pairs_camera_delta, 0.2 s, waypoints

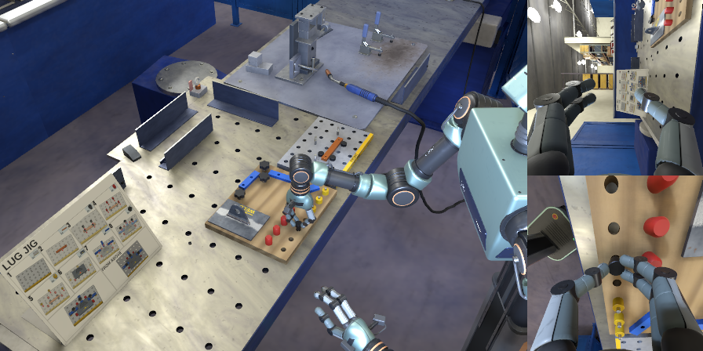R 117 154 1668, 2 74 67, -85 -34 40, 14, tips 0 -16 144, 12 14 146, -12 15 146. L 137 301 1192, -63 -52 57, -2 75 66, 55, tips 0 37 145, 12 -35 146, -12 -35 146. Base. Camera 1283, -3 -74 -67

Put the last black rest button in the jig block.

R: position x=+9 y=-40 z=+8 rotation rx=-0.2 ry=-4.0 rz=-3.1 grip=-14 thumb thumb_x=+0 thumb_y=+17 thumb_z=-7 index index_x=+0 index_y=-15 index_z=-6 middle middle_x=+0 middle_y=-15 middle_z=-6 | L: position x=+0 y=+0 z=+0 rotation rx=-0.1 ry=+0.0 rz=+0.0 grip=+1 thumb thumb_x=+0 thumb_y=-1 thumb_z=-1 index index_x=+0 index_y=+0 index_z=+0 middle middle_x=+0 middle_y=+0 middle_z=+0 | base forward=+0 left=+0 turn_left=+0.0
